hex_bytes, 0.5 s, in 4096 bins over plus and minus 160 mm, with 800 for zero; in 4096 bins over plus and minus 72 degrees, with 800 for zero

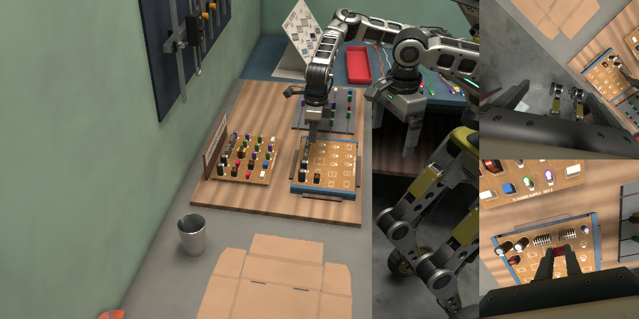R 197 794 1159, 0 100 0, 23 -1 97, 21. L 316 579 834, 0 100 0, -32 0 95, 110. Base. Camera 905, -2 60 80, 100 3 0

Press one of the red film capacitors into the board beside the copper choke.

6B744599A800800800FF9800800800800800800000800800800
